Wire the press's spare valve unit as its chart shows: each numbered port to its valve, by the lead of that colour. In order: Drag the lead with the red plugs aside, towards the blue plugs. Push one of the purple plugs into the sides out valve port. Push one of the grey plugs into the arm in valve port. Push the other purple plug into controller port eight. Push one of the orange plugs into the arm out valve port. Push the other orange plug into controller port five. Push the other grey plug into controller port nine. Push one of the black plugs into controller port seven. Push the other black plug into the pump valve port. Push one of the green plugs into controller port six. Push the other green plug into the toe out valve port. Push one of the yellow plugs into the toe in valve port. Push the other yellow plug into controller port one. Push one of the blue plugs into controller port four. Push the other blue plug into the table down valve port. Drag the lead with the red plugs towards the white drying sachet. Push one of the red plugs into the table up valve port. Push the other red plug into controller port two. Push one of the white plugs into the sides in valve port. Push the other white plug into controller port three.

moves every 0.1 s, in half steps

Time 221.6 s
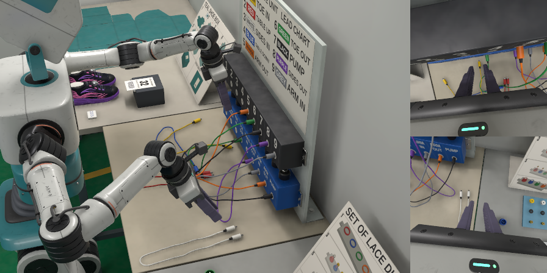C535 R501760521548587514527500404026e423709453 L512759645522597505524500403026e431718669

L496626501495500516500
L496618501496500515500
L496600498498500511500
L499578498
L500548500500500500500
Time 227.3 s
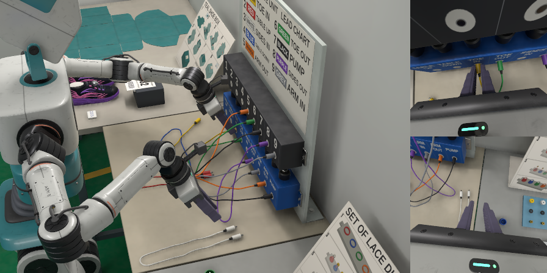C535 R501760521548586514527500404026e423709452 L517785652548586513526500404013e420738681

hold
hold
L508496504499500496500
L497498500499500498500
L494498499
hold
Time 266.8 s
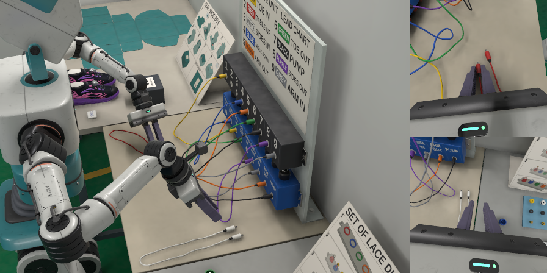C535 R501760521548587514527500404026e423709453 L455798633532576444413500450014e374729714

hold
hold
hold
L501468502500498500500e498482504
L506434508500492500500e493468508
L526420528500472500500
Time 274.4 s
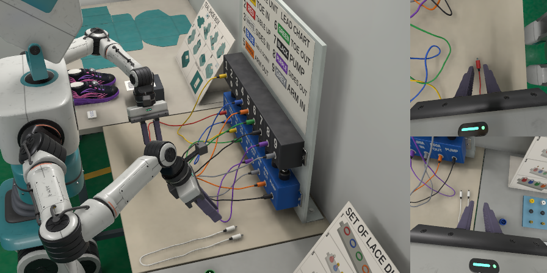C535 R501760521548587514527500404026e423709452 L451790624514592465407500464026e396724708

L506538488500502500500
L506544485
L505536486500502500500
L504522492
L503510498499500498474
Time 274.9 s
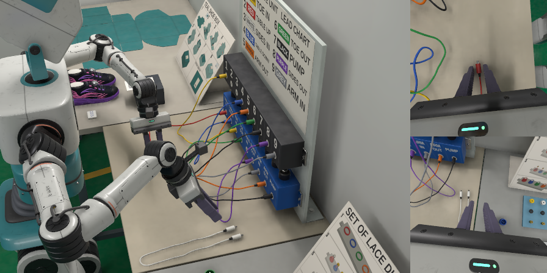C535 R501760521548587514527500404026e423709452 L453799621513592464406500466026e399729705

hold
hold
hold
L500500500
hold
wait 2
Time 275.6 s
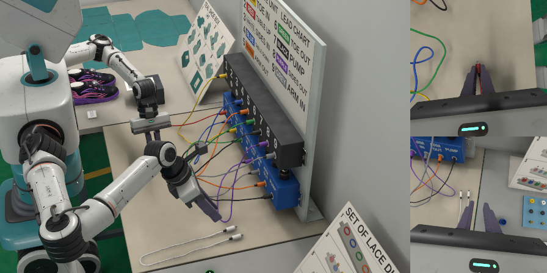C535 R501760521548587514527500404026e423709452 L453799621513592464406500466012e398729705

L500468500
L505436504500496500500
L523418520503478500500
L543414537501458502500e499456508
L562414556498440501500e496454508
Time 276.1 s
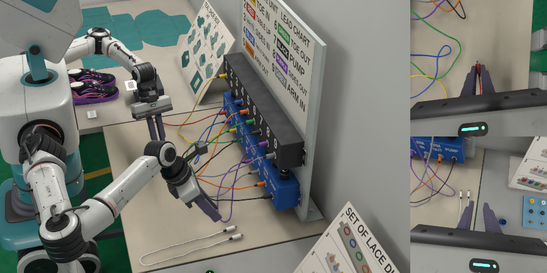C535 R501760521548587514527500404026e423709452 L457782626519593467413500450012e398721707

L574418567500428500500e499456506
L579422571500424500500e507458500
L579422571500422500500
L577422572500422500500
L576422573502424499500
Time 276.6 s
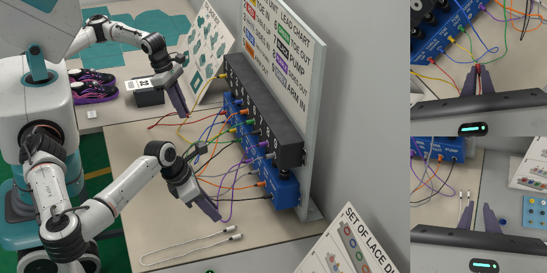C535 R501760521548587514527500404026e423709453 L478760645536593487468499405012e401710706

L574424572502426499500
L574430567500430500500
L574452557500446500500
L572478546502464499500e538474461
L566500530502482499500e532486466
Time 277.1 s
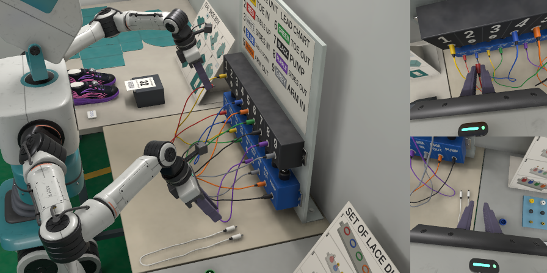C535 R501760521548587514527500404026e423709453 L498745662536593508524499403012e412700696

L553510517502494499500e525500473
L530512510e515508486
L510506503
hold
hold
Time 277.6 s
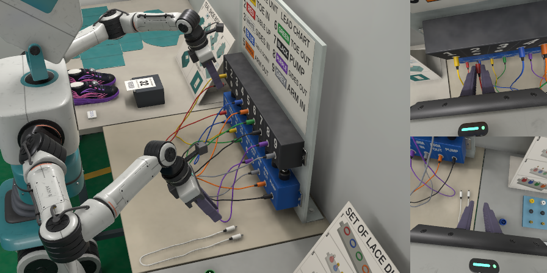C535 R501760521548587514527500404026e423709453 L506746665536593510527499404012e416701692

hold
hold
hold
hold
hold
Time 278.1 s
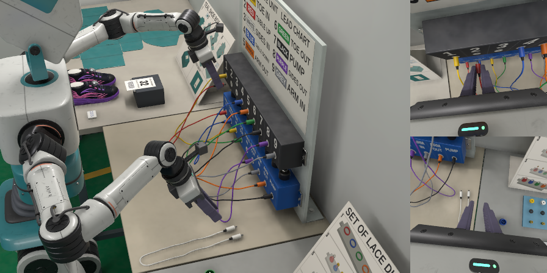C535 R501760521548587514527500404026e423709453 L506746665536593509526500404012e416701692

hold
hold
hold
hold
L510500503
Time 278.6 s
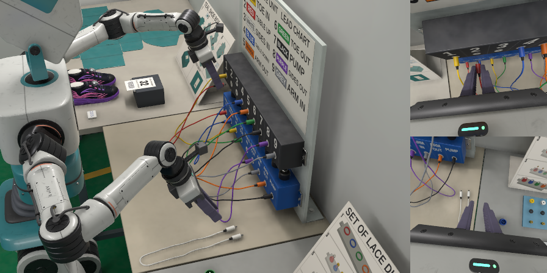C535 R501760521548587514527500404026e423709452 L506746665536593509526500404012e416701692

L518498504
L522500503
L522500506500500497500
L522500506502500496500
L521500504502500496500
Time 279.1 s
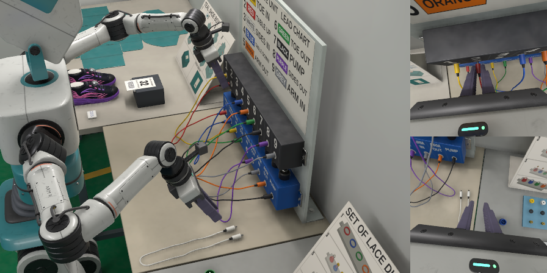C535 R501760521548587514527500404026e423709453 L510747666537593509526499404012e419701689

L523498507501500494500
L526498508
L526498508
L519498505502500493500
hold
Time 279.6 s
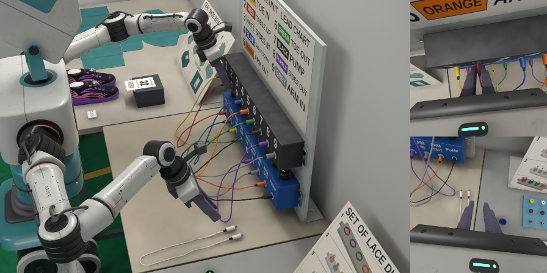C535 R501760521548586514527500404026e423709453 L512747667536593510526500403012e420701687

hold
L519498505
hold
hold
L510498503499500496500
L497498500499500498500
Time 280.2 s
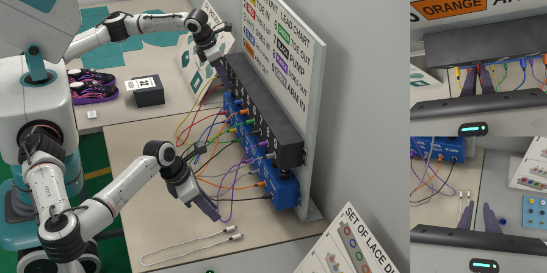C535 R501760521548586514527500404026e423709452 L512747667536593510526500403012e420701687

L494498499
L494498499500500500500
hold
hold
L494498499500500503514
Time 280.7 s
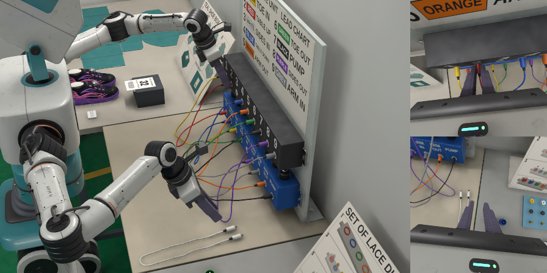C535 R501760521548587514527500404026e423709452 L512747667537592510526500403012e420701688

hold
hold
hold
hold
hold
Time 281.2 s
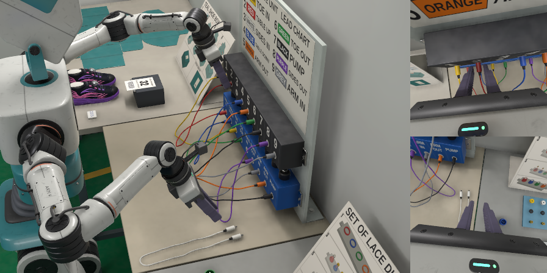C535 R501760521548587514527500404026e423709452 L512746667536593509526500403026e420701688

hold
hold
hold
R508518527502496496500 L478482494
R515536556503494490500 L450464488
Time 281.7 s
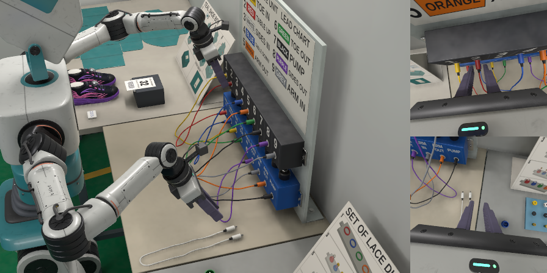C535 R502763525550585515529500404026e424709453 L508744665536593509526500403026e419701689

R521550580502490486500 L424460485e459478541
R522562591504488485500 L403470488500498500500
R517580575505488484500e553504527 L397496513500498497500
R512592552508488484500 L399522546501500494500
R503582528506492491500 L407540566501500494500
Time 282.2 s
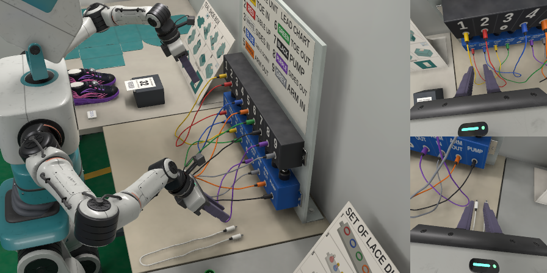C535 R507783543559578524538500407026e438707461 L482742670541591511526500404026e401700705

R499562508502496496500e513526508 L414548575501500494500
R500534500 L418550580502500496500
R499512498 L418550580502500496500
R500500500 L418548577501500494500
L421546575501498494500
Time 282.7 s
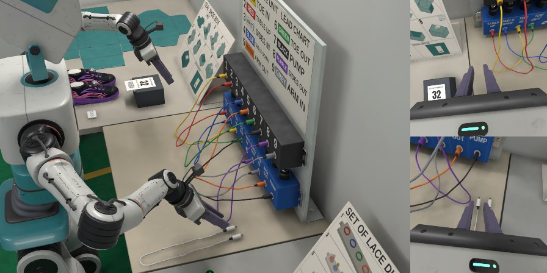C535 R506789544559577525539500408026e440710462 L459755691547588512527499404026e367710717

L437536563502498496500
L457526543502500496500
L477514520
L492506506
hold
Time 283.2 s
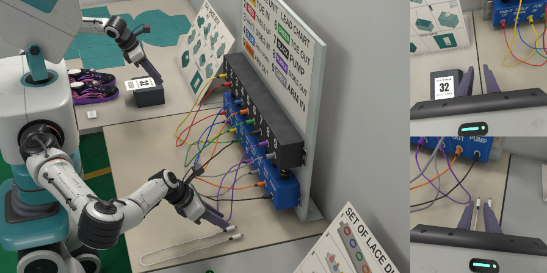C535 R507789544559577525539500408026e440710462 L451760699549586513527500404026e349711717

hold
R510518503
R519538508500498500500
R520542510
R518534507
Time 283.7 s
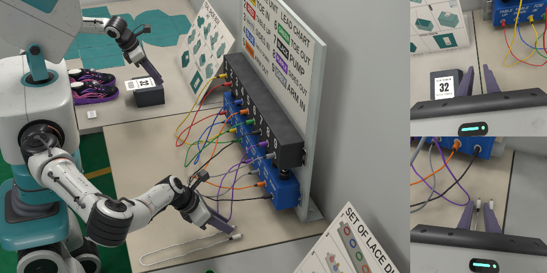C535 R510796545559577525540500408026e444712465 L451760699549586513527500404026e349711717

R511520504
R504508502500500500474
hold
hold
hold
hold
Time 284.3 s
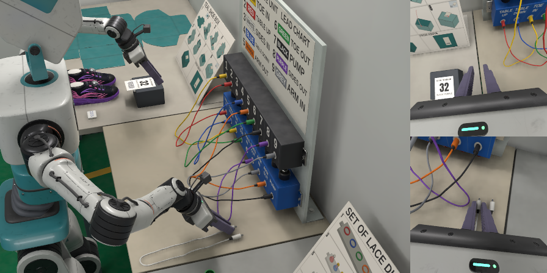C535 R511798546559577525540500408013e446713467 L451760699549586513527500404026e349711717

hold
hold
hold
R496476501
R487450502
R471434505
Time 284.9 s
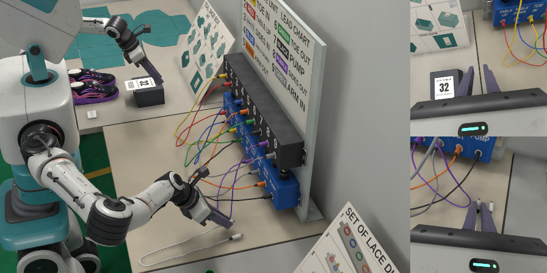C535 R509791546559577525540500408012e444711465 L451760699549586513527500404026e349711717

R454430509500502500500
R445432520500504500500
R443438534500506500500
R446448548500506500500e533474527
R449456562
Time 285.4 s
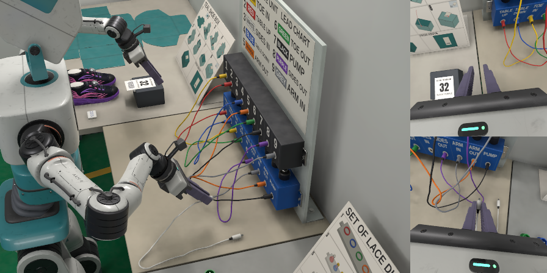C535 R494774555560576523536500407012e444707465 L451760699549586513527500404026e349711717

R453460571500504500500
R454464575
R459470579500504500500
R465476582e564464607
R471482587501504502500
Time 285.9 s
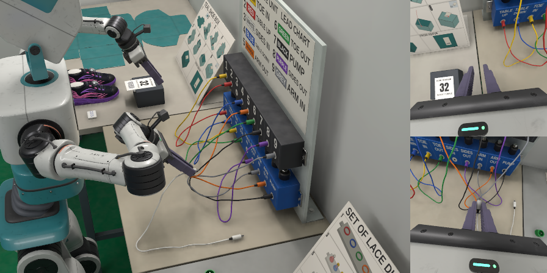C535 R483765576561576521532500405012e462698489 L451760699549586513527500404026e349711717

R478488590
R486498591500502500500
R495504592500502500500
R501508594500502500500
R512512592502504499500
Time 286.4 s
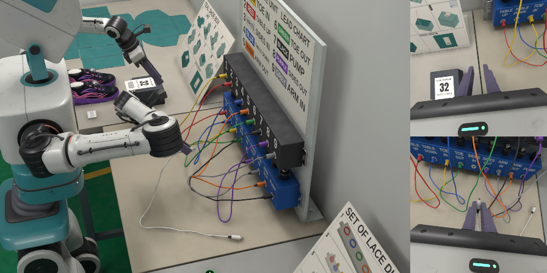C535 R480766602562577518529499404012e470696521 L451760699549586513527500404026e349711717

R531518580
R551522567503502500500
R569524551
R576524538500500500500
R579522528
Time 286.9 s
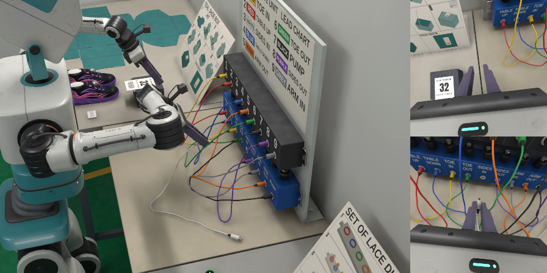C535 R496772617561577516526500404013e470701535 L451760699549586513527500404026e349711717

R579520521502500499500
R579516518
R576516515
R566524510
R555532506
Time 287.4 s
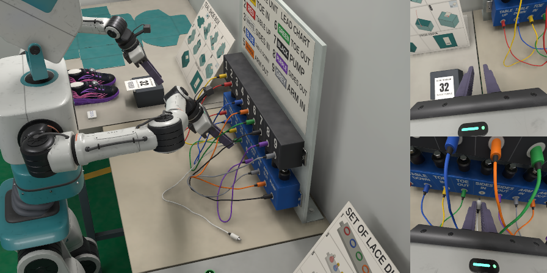C535 R515778623561577517526500403013e470706538 L451760699549586513527500404026e349711717

R539538498
R522540493
R511526494
hold
hold
hold
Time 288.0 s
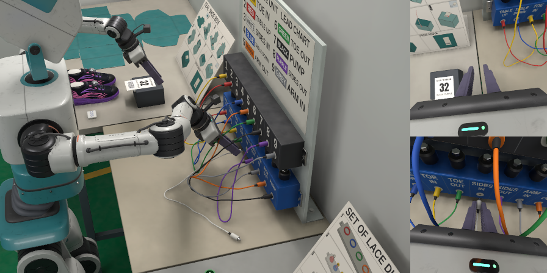C535 R519785622562577517526500404013e470711539 L451760699549586513527500404026e349711717

hold
R503498500
R508496501
R512498503
R516500505
R520500507500500497500
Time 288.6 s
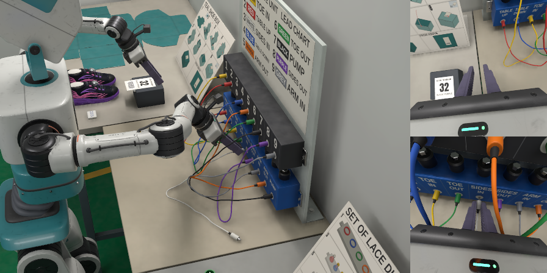C535 R522784622562577517526500403013e470711540 L451760699549586513527500404026e349711717

R522500506501500494500
R525498506
R528498507
R526498505504500495500
R522498506
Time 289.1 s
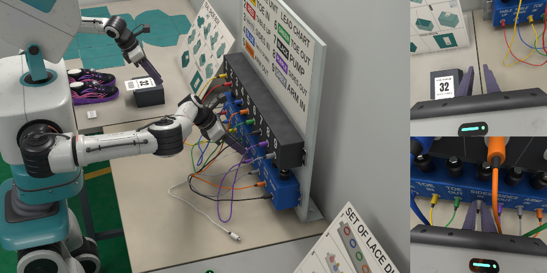C535 R525785623563576517526500403013e470712541 L451760699549586513527500404026e349711717

hold
hold
hold
hold
R508498501500498497500
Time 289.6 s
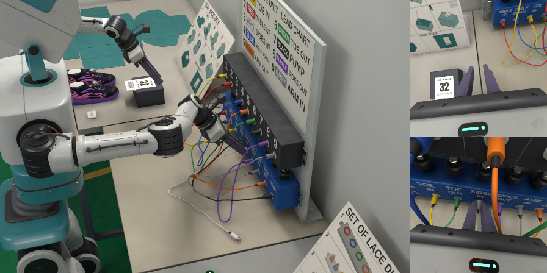C535 R525785623562576517526500403013e470712541 L451760698549586513527500404026e349711717

R497498500500498500500
R494500499500500500500
hold
hold
R496500498500500503513
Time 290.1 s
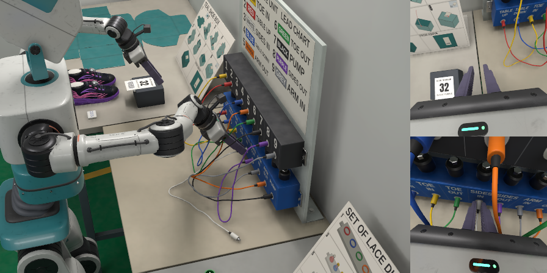C535 R525785623563576517526500403013e470712541 L451760699549586513527500404026e349711717

hold
hold
hold
hold
R500500500
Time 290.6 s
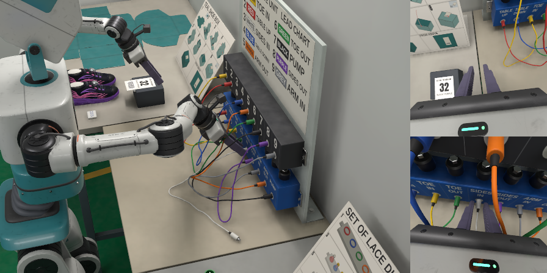C535 R524785623562577517526500403026e470711541 L451760699549586513527500404026e349711717

hold
hold
R478482494
R453464488
R427460483
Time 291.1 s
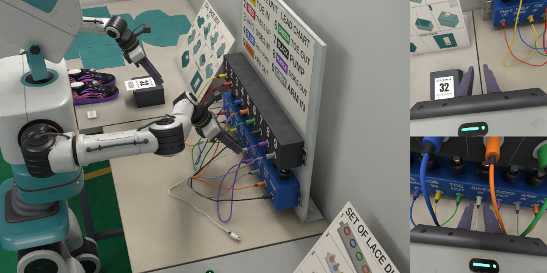C535 R521782622562577517526500403026e470708538 L451760699549586513527500404026e349711717

R407464480
R396466476498502501500
R393466468500504503500
R398458455498510507500
R410452438496516511500
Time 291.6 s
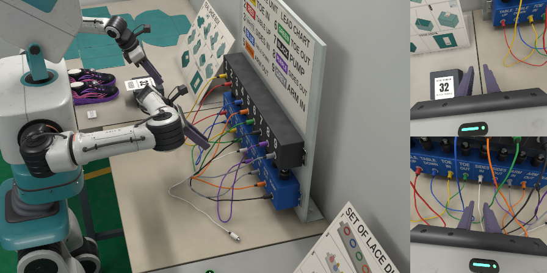C535 R492770613561578515523501403026e470700533 L451760699549586513527500404026e349711717

R439454416497524512500
R470462395498532514500
R498472381498536514500
R515482378498536514500
R524486376500538513500
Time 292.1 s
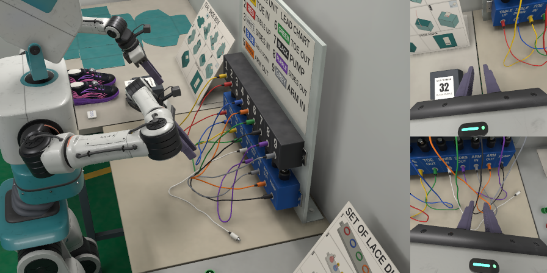C535 R485760585553585498495501400026e469694514 L451760699549586513527500404026e349711717

R527490377500540513500
R536502382500544513500
R546518389501546512500e476512433
R557534399503550510500
R562544410504550509500
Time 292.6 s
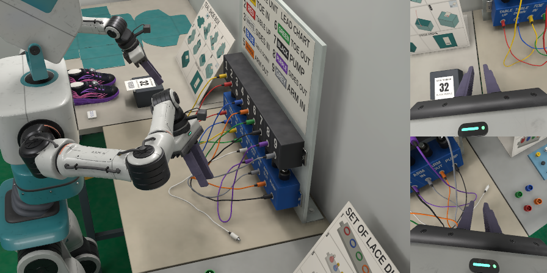C535 R497763554538590481454500411026e463698492 L451760699549586513527500404026e349711717

R562556420503546508500
R558564434504542505500
R541574461502528503500
R526580488501514502500
R516572505
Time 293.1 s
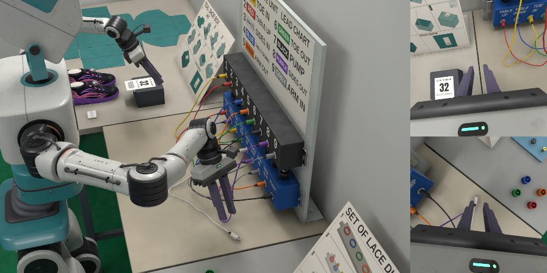C535 R510782540525593473428499430026e463707490 L451760699549586513527500404026e349711717

R509556508
R504530505
R502510503
hold
hold
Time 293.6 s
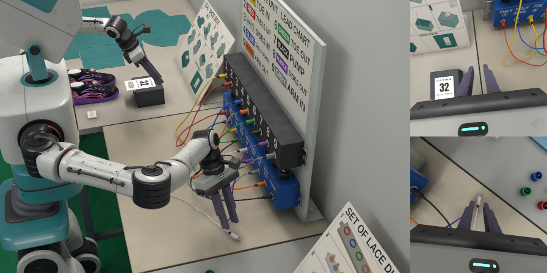C535 R512790541526593473428499430026e464711492 L451760699549586513527500404026e349711717

R504520495
R510538490499500498500
R513542488
R510536490
R505522494
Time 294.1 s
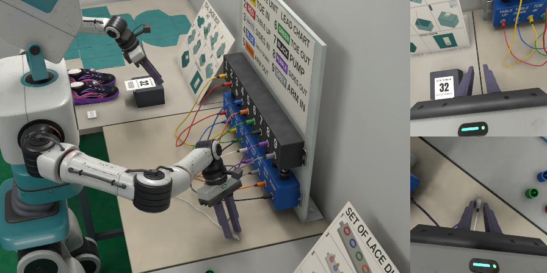C535 R514798538526592472428499430026e465714492 L451760699549586513527500404026e349711717

R502508499502502499474
R500502500
R500502500500500500500e501494502
hold
hold
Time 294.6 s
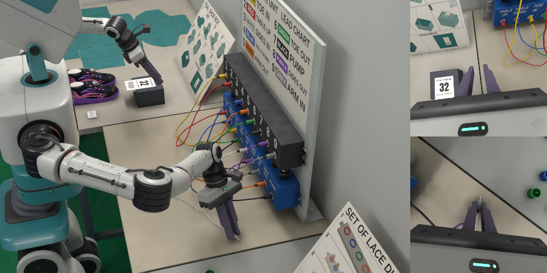C535 R514799538526592473428500431012e465714493 L451760699549586513527500404026e349711717

hold
hold
hold
R493476500
R480452500500496500500
R457446503503488498500
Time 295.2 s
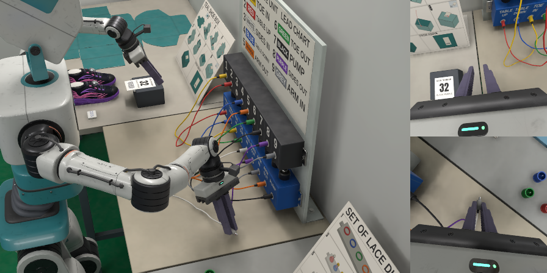C535 R511792538528592474430501429012e464712490 L451760699549586513527500404026e349711717

R434452505504482495500
R428454517505478496500
R430452533505476496500
R436448548506478498500
R444446558506480498500
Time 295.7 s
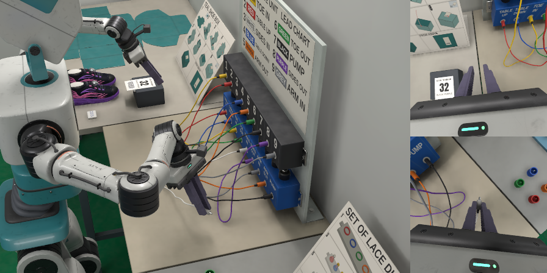C535 R493780545536592484445507417012e459707482 L451760699549586513527500404026e349711717

R451446565506480498500
R452448566506480498500e515468534
R459448571506480498500
R465450577506478498500
R473456583506478498500
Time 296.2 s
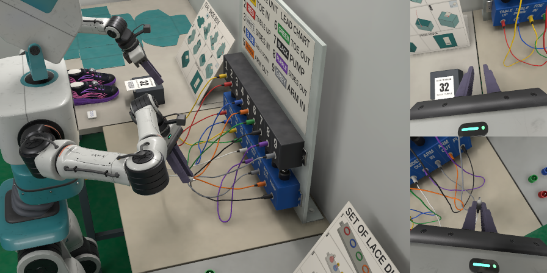C535 R480764566541591498465514408012e463699491 L451760699549586513527500404026e349711717

R479460589506480498500
R487464592507480500500
R493468593507480500500
R496468594507480500500
R497468595509480498500e509484561
